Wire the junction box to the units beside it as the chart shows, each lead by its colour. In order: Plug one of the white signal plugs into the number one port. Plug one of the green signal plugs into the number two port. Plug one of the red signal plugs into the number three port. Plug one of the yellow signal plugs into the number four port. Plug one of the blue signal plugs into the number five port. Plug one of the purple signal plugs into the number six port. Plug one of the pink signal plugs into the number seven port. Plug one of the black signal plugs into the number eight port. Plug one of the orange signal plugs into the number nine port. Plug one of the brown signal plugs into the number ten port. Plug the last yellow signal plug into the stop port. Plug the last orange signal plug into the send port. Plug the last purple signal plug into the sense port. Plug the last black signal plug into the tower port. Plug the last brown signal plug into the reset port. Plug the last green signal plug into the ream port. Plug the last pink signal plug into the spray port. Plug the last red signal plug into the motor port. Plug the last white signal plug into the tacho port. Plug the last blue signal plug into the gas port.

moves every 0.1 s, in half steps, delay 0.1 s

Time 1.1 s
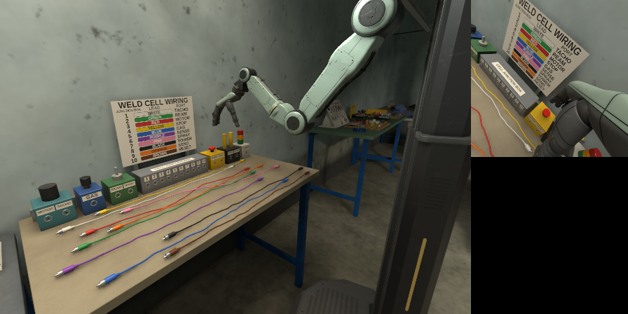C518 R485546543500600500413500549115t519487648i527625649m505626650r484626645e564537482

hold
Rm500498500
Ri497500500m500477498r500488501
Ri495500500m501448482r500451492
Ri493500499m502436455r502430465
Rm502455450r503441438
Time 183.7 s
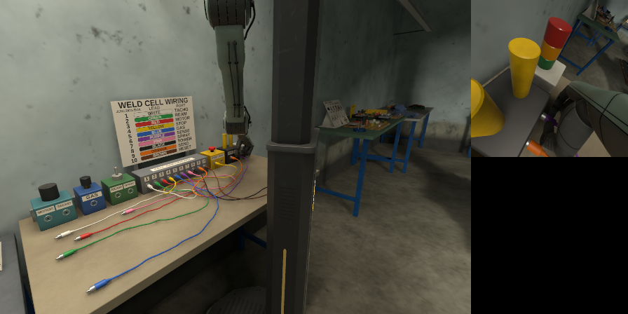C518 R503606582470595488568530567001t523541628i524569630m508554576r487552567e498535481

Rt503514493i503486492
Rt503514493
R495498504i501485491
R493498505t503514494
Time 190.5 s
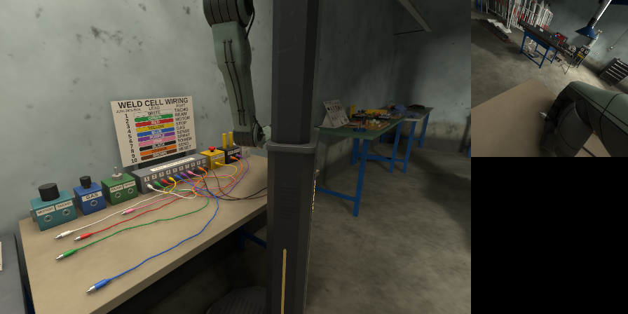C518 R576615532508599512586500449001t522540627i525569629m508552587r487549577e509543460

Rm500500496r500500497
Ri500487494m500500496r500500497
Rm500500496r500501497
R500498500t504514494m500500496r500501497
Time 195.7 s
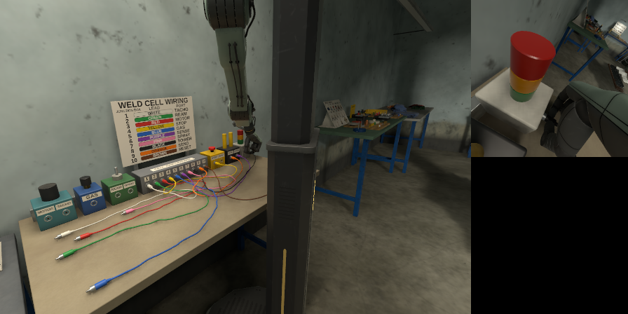C518 R519607598477597493570522568001t522541628i525568630m508554576r487552567e504523496

Rt504516493i501484491
hold
R493498505500504500500
R487498511499512497500
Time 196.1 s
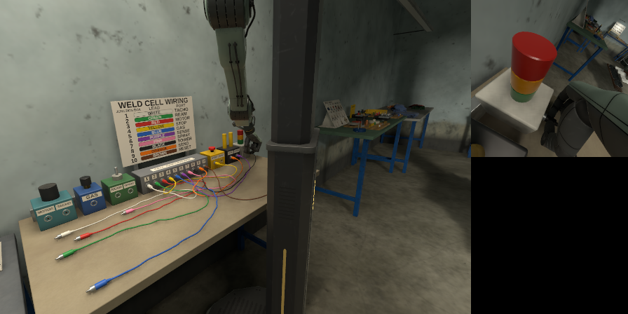C518 R518606599477597493570522568001t522542628i524569630m508554576r487552567e504523496

R483498513498512496500
R482498515
R484498516
R487498511500500500500
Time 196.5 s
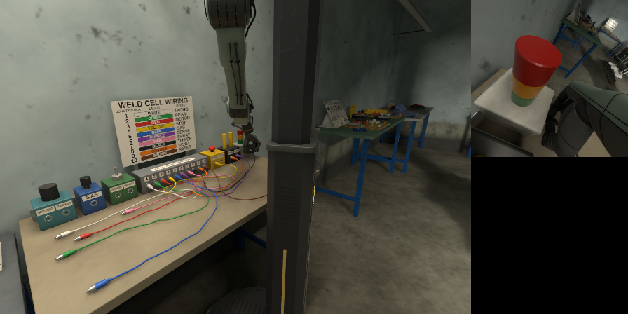C518 R517606599478597493575521562000t521542628i524569630m508554576r487552568e502521499

R488496509
hold
hold
hold
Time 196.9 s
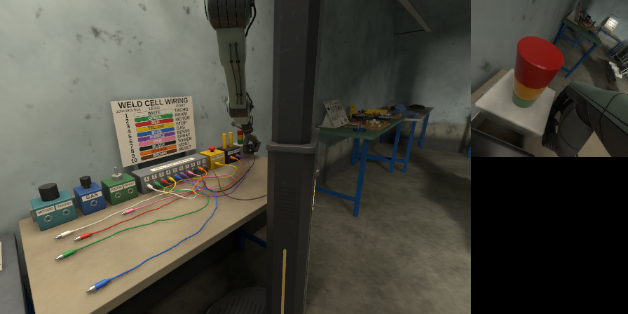C518 R517607600477597493575522562000t520542628i524569630m508554576r487552568e502521499

R494498503
R499498497500496500500
R503498495503482502500
R506500494504470505500
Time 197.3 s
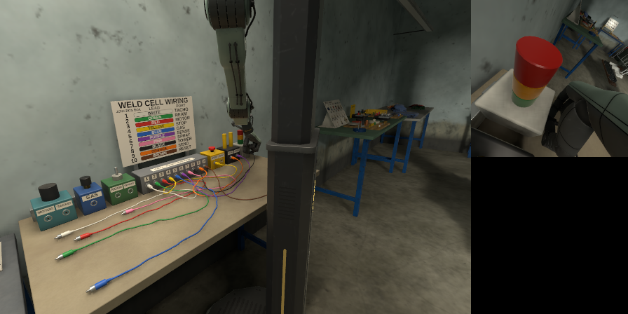C518 R517607599477597493574522563000t521542628i524569630m508554576r487552568e503522498

R505500496502478504500
R505500496
hold
hold
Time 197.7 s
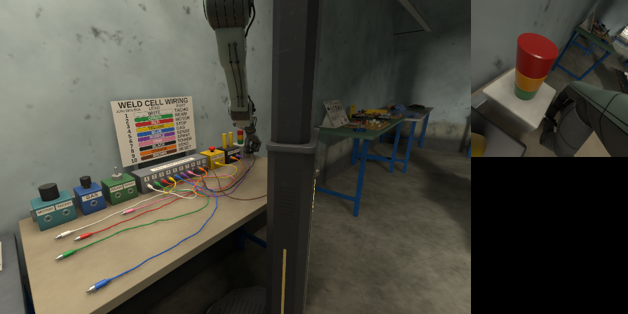C518 R518606599476597492564522574001t524542628i524569630m508554576r487552568e505524495

R502500497t501508496i501492496
R501500498t500501500i500499500
R500500500t500499500i500501500
hold
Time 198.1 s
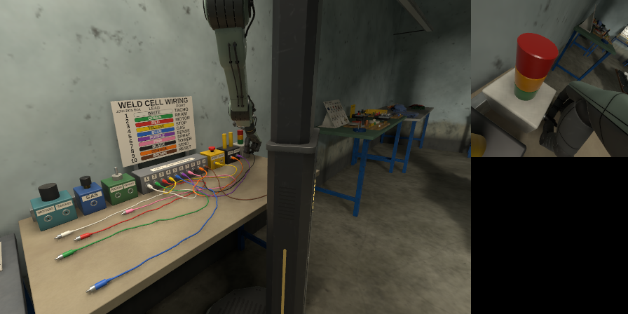C518 R518606599476597492564522574002t524541629i524569631m508554576r487552568e505524496

R498502499t500500499i500501499
R499498497t500499499
R509476492t500495501i499505500m500500501r500500501
R523456483500502500500t500493501i499509500m500499506r500498505
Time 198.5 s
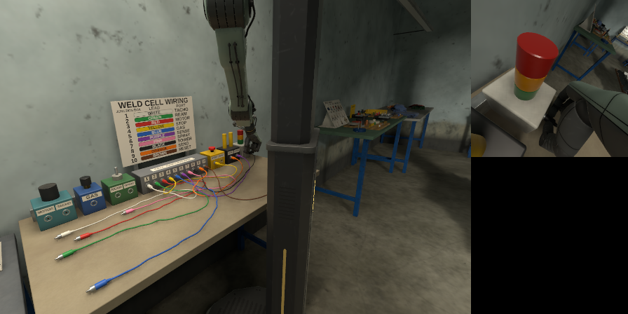C518 R518606599476597492564522574004t524539628i524571630m508554576r487552568e505524495

R536454465501510498500t499496500i499507500m500500507r500499506
R544464447501520498500i500503500m500500507r500499506
R550472436501528498500t499501500m500500507r500499506
R556478426502540497500m500499506r500498505
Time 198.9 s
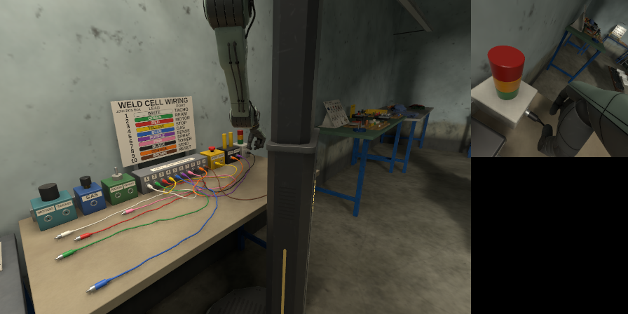C518 R525597592477597495570520568013t523534629i523579630m508554583r487551574e506531486

R559484416503552495500r500498504
R558490411504556493500m500499502
R558496411502556492500
R560500410499556493500
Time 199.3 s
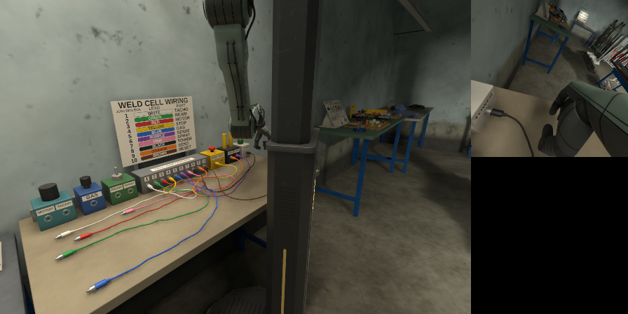C518 R538593575480598506590516540012t523534629i524579631m508553589r487548579e505539471

R559500412499558493500
R558502411499558490500
R558504411499556490500
R558506411498556492500
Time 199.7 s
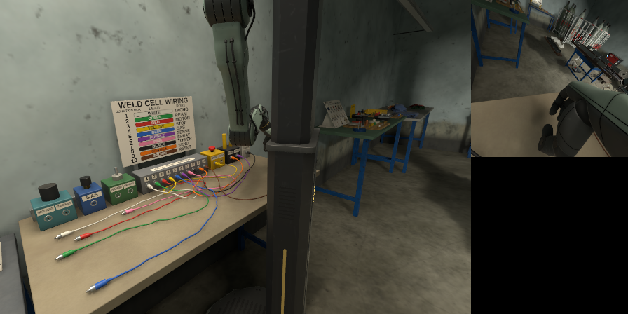C518 R552593556490598514599510498012t523534629i524579631m508552589r487548579e504544461

R558508411495558493500
R558510414495558493500
R559514412495556493500
R561522408495546493500
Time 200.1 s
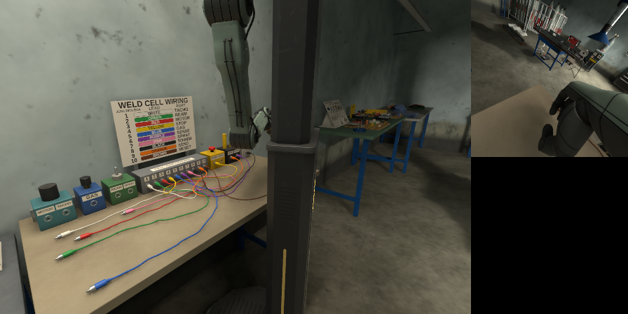C518 R565595536502599515590505457012t523534629i524579631m508552589r487548579e506545456

R558532411494534494500
R543538432495520497500
R527536460
R513522482
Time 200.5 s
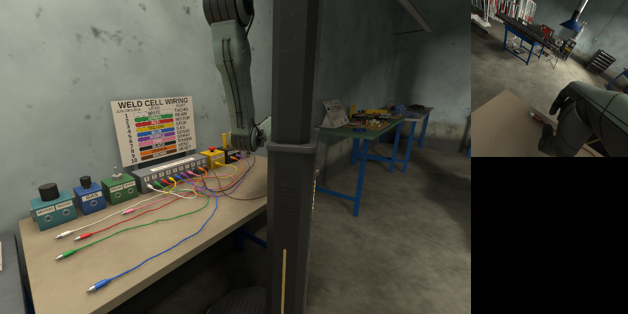C518 R577601518508599511576501435012t523534629i524579631m508552589r487548579e508546452

R503508495
hold
hold
R510508510501504498500
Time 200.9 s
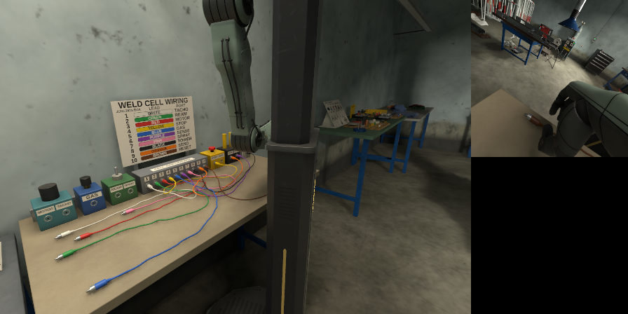C518 R579604516509599510575500434012t523534629i524579631m508552589r487548579e508546451

R521518519
R521530519500504500500
R515540513500504500500
R508540507
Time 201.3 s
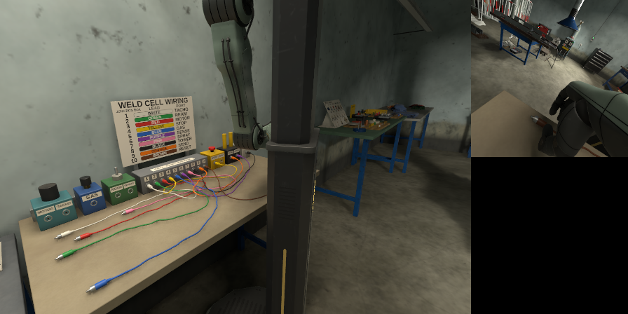C518 R582608519510599510574500432012t523534629i524579631m508552589r487548579e510544455

R500534500
R498518499
hold
R500504500
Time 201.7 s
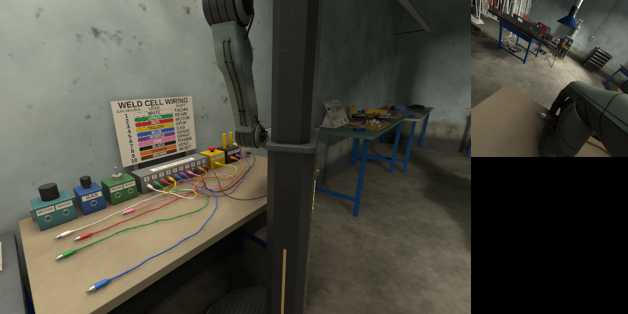C518 R583615520510599510573500432011t523535628i524578630m508552589r487548579e512544458

hold
Rt500501500i500498500
Rt500504500i500495500
hold
Ri501496501
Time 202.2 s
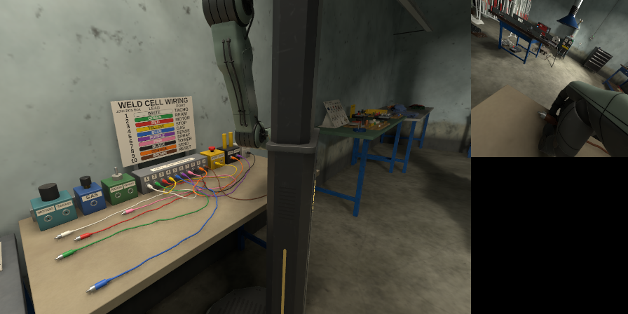C518 R583615520510599510573500432009t523536628i524576630m508552589r487548579e512544458

Ri501496501
Rt500501501i501496501
Rt500502500i500495500
Rt500503500i499500500
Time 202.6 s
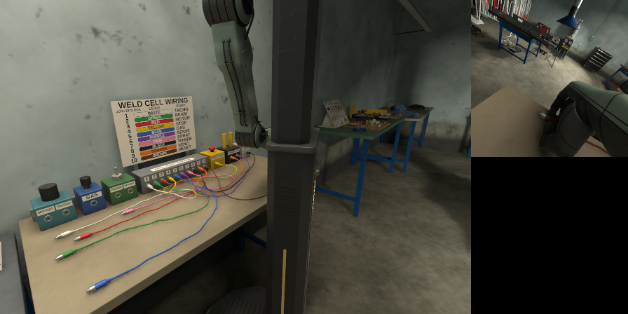C518 R583615520510599510573500432003t523539628i525571631m508552589r487548579e512544458

Rt500504498i500495497m500500499r500500499
Rt501510495i502490494m500500496r500500497
Rt502514493i503485492r500500496
Rm500500496
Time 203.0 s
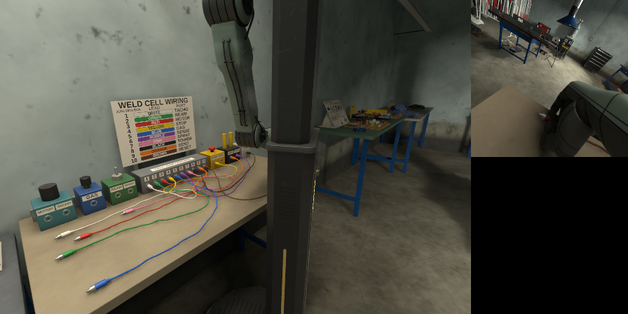C518 R583615520510599510573500432000t522541627i525569629m508552587r487548577e512544458

Rt502515494i503486493m500500496r500500497
Rm500500496r500500497
Rm500500496r500500497
Rm500500496r500501497
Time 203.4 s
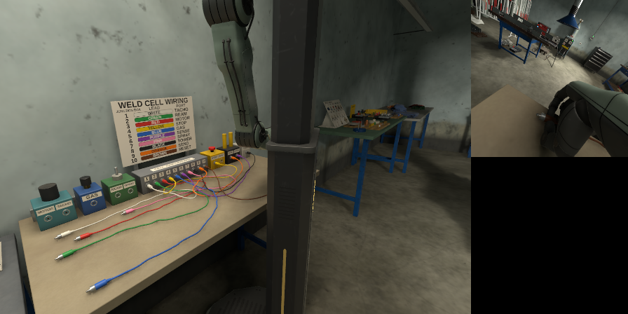C518 R583615520510599510573500432000t522542627i528568630m508552582r487548574e512544458

Rm500500496r500501497
R498490499
R493464501i498486492m500501498r500501497
R477438508501494503500t504511495i498489494m500501498
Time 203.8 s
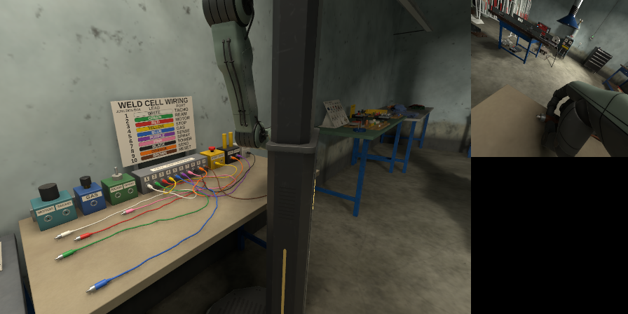C518 R583614520510599510573500432000t521542628i529568630m508552578r487549570e511544457

R447422516501484503500t504507497i497492496m500501498r500501498
R422426524501470505500t504509496i497490495m500501499r500502499
R407442530502458508500t503512495i499488494
R400458535501452510500t503514493i502487493
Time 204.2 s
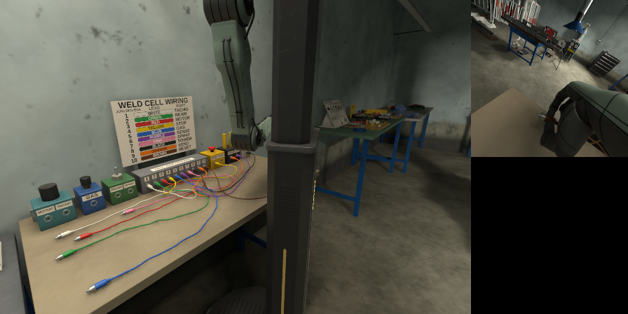C518 R572599524506599512581502441001t523541628i525568630m508554575r487551568e506546452

R395472535501448510500t503515492i503486492
R392482535500448512500
R391492537500448512500
R390498539500448512500
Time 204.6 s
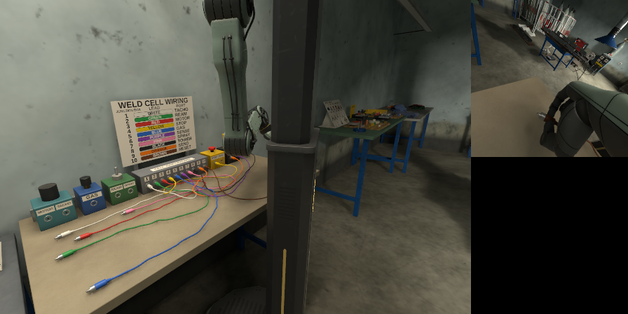C518 R546592532493599513598509480001t523541628i526568630m508554575r487552567e499548443

R390504539498448512500
R392510540498448512500
R392516540496448511500
R392520540496448511500
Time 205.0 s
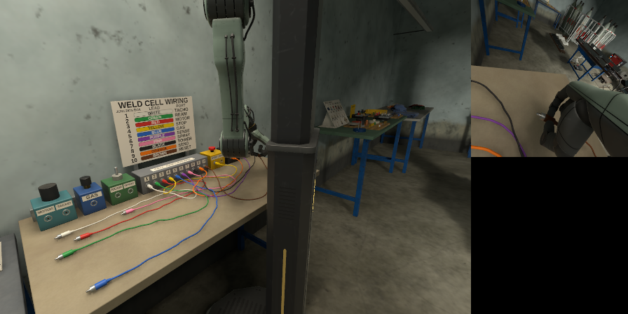C518 R525593539483598507598515514001t523541628i526568630m508554575r487552567e497548442

R394526541496448511500
R395534544495454509500
R395540544496464507500
R407540542499476506500
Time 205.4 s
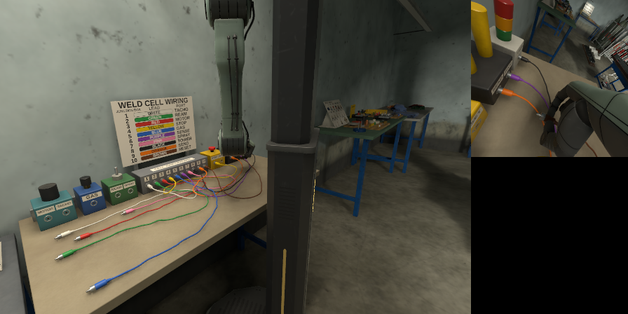C518 R501599547477597495585523547001t523542628i526568630m508554575r487552567e495548447

R433536533
R459526523501496503500
R482512511
R496502502502500501500
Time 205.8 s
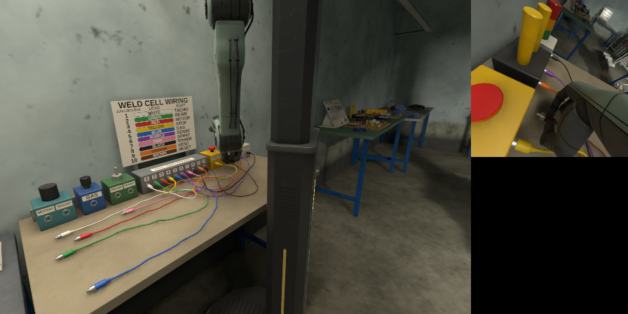C518 R485606554476597491579525556001t523542628i526568630m508554575r487552567e492546454

Rt503514493i501487492
Rt503509496i500491495
Rt502506498i499494497m500500499r499500499
hold
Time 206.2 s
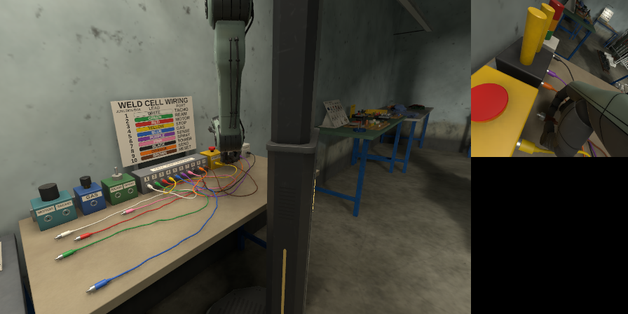C518 R485607555475597491579525556001t523541628i527568630m508554575r487552567e492546454

R499500502i500494497m500501500
R497500501m500500501r500500501
hold
hold
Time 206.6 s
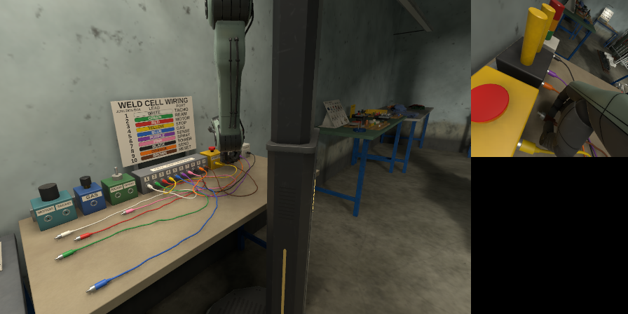C518 R485607555475597491579525556002t524541628i524569630m508555575r486552567e492546454

R500500500
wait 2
R495498509502480504500
R488496516507464508500
R487496515506474506500t501508497
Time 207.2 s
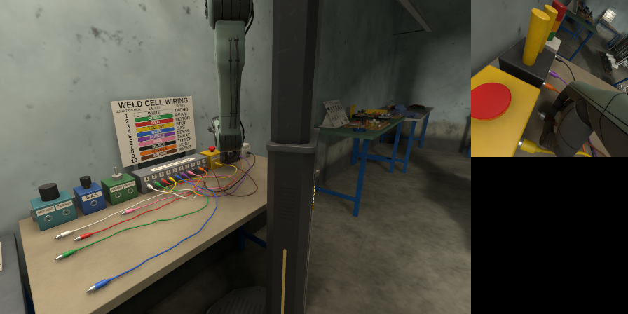C518 R484607556474596490572526564002t524541628i524569630m508554576r486552567e492546454

R490498510t501509496i501492496
R491500508t501508496
R492500507t501506497i501494497
R494500506500504500500
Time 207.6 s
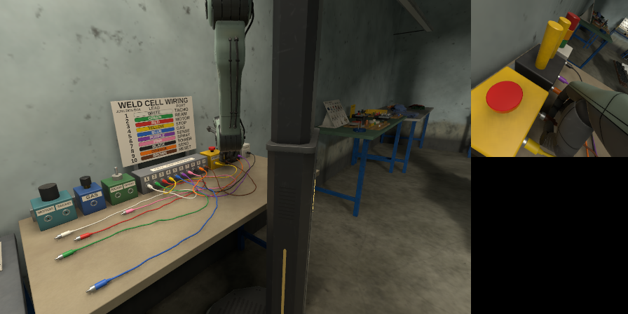C518 R482606558474596490567526570001t524541628i524569630m508554576r486552567e492546455

R493498505498508499500t501507497i501493497
R492498507498510499500t502509496i502492496
R492498507499510497500t502511495i502490494
Rt502512494i502488493
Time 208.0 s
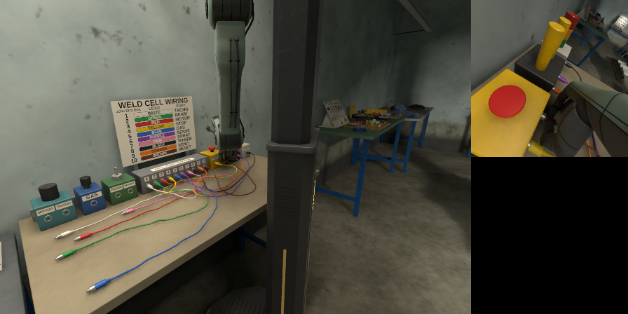C518 R481606559474596490570526566001t523541628i524569631m508554576r486552567e491545456

R494498506t503514494i502487493
Rt503515493i503486492
hold
Rt504516493i503484492
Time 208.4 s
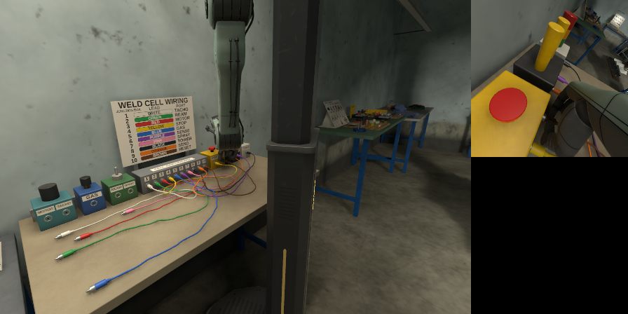C518 R481606559474596491572525564000t522542628i525569630m508554576r486552567e491545457

R492498507500502500500i502484491
R485498510498506499500
R480498514
R481498517
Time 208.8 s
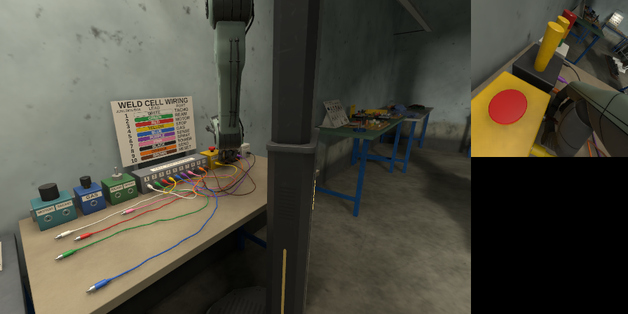C518 R480606559474596491574526562000t522543628i526569631m508554576r486552567e491545458

R485498514
Rt503514492
hold
hold
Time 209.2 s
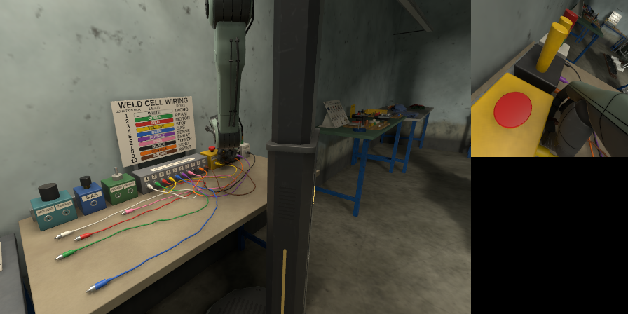C518 R479606560474596491574526562000t520543628i526569631m508554576r486552567e490544459

R494496503
R501496498
R505498496502492501500
R506498494502486501500
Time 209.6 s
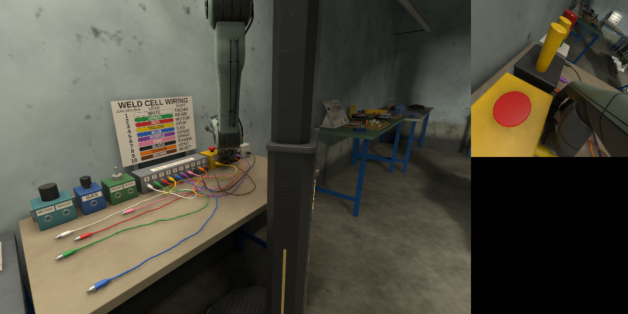C518 R479606560474596491574526563000t521543628i526569631m508554576r486552567e490545458

R503498495502490501500
R505498496
hold
hold
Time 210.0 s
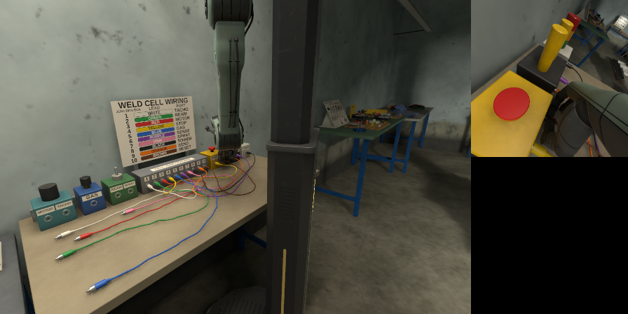C518 R480606560474596490570526567000t523543628i526569631m508554576r486552567e491545457

R502500497t501511495i501487493
R501500498t500504498i500495498
R499500497t500499500i499500500
R498500499i499501500
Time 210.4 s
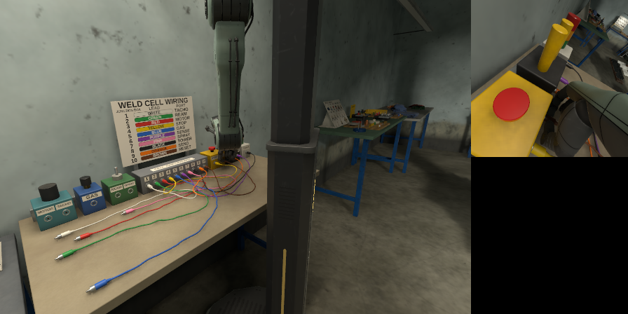C518 R480606560474596490570526567001t523542628i527570631m508554576r486552567e491545457

hold
R499496497t500500499i500501499
R498474492t500497499i500502499
R492454482500498500500t500492502i500507499m500499504r500498503
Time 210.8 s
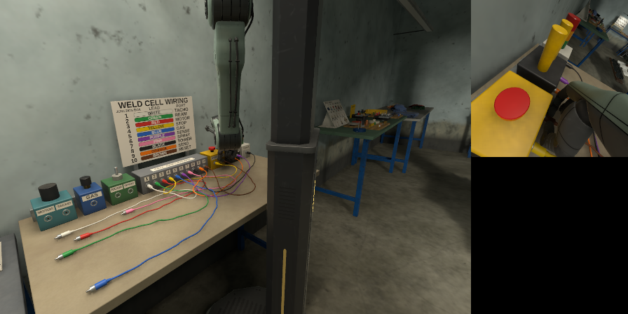C518 R480605559474596490570526567003t523541628i526572631m508554576r486552568e491545457

R468448452500494500500t500494501i499508499m500498508r501497507
R441452422500490500500i498505500m500498509r501497508
R424464406501482498500i498501500m500500507r500499507
R419478403501476498500m500500506r500500505
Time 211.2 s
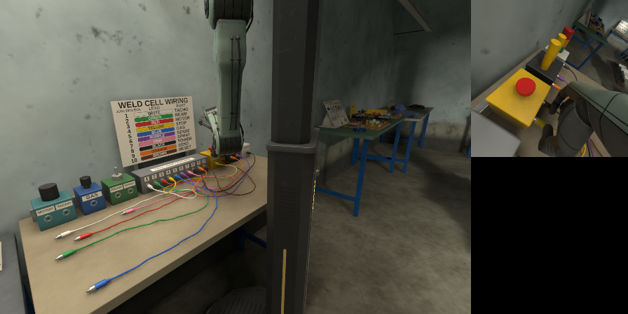C518 R471594547475596490566524571012t522534628i524579630m508552584r487549575e491547448

R419486403501470498500
R419490403503466499500r500500502
R420494402503466499500
R421498400503466499500
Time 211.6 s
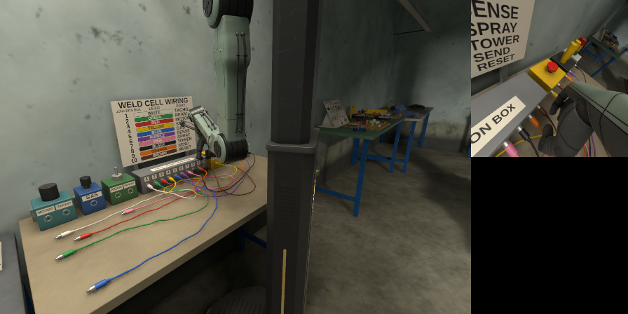C518 R454591525480597488549520585012t522534628i524579630m508552589r487549579e494549432

R421498400504464500500
R421500400503464502500
R425500405503466502500
R429502407502468501500
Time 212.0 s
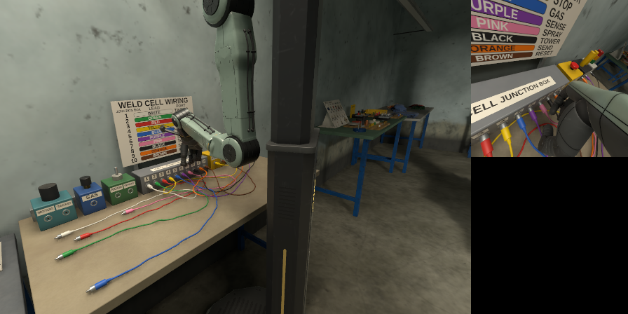C518 R437591503485598488525516595012t522534628i524579630m508552589r487549579e502549422

R432504406502468501500
R432502406503468502500
R433504404502468504500
R435504403501468503500
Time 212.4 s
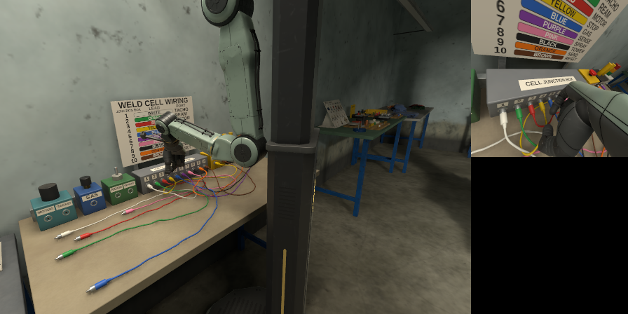C518 R422591482488599489502511599012t522534628i524579630m508552589r487549579e509548422

R436506402501468503500
R435506401502468504500
R435506396502466504500
R435506392502464504500
